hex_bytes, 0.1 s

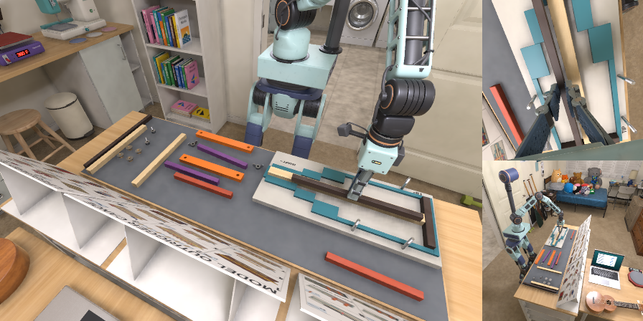R 302 510 395, 0 100 0, 41 0 91, 13. Base. Camera 610, -1 71 71, 100 1 0

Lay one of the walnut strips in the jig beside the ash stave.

7E280984A800800800FFF800800800
